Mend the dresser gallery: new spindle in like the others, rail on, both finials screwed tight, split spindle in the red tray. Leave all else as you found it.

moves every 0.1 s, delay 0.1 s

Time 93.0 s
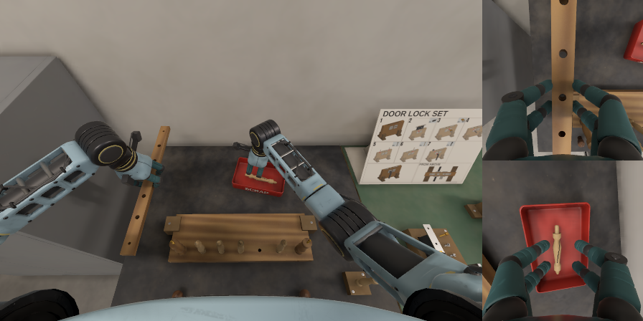C555 R518655356495599517528485595035t519474631i519525631m481524631r481474631e561603279 L433629327501598521600499499023t519520631i519480630m481480630r481519631e384582257 E500555

R563469486m500501500
R563471486m500501500
R561473485500499499500
R557477485502492498500
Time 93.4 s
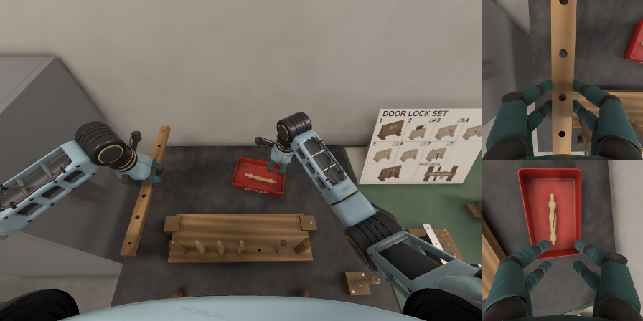C555 R539645351495598517527485595035t519474631i519525631m481525631r481474631e573605274 L433629327501598521600499500023t519520631i519480630m481480630r481519631e384582257 E500555

R553481483505484496500
R549486482510474493500
R546490481513466491500
R542493480515461488500
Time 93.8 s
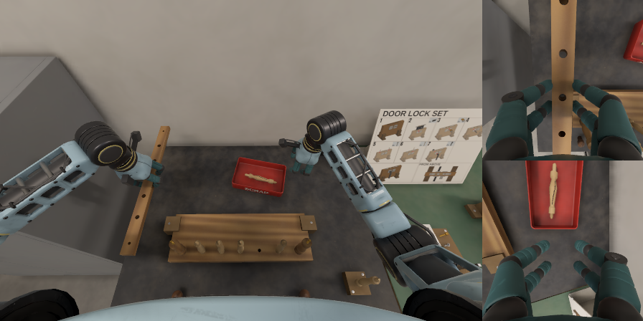C555 R555640346496597524505476597035t519474631i519525631m481525631r481474631e588605265 L433629327501598521600499499023t519520631i519480630m481480630r481519631e384582257 E500555

R538496479516458486500
R536499478516458484500
R535500478516458482500
R534501478516459480500
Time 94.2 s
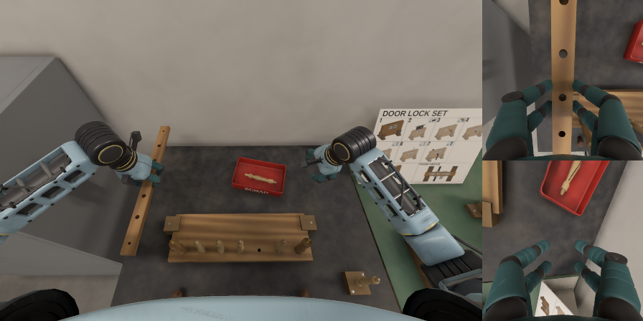C555 R565639341497593538464464586035t519474631i519525631m481525631r481474631e604599252 L433629327501598521600499500023t519520631i519480630m481480630r481519631e384582257 E500555

R533500478516460479500
R533500478516461477500
R533500478516462476500 Lt499478491i501536479m501537477r501462476
R533501479515463474500
